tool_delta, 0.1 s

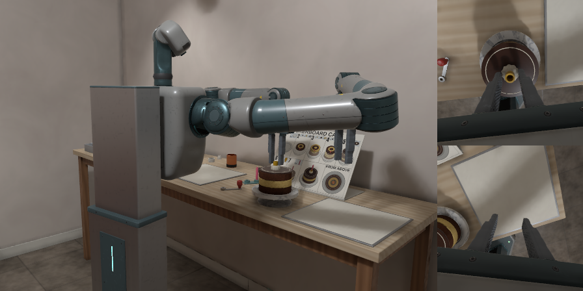R 434 249 1234, 0 100 0, 26 0 -97, 52. L 235 304 1433, 0 100 0, 70 0 -72, 35. Base. Camera 475, 0 17 99, 100 -1 0

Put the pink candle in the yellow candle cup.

R500500500 L500499484500500500500
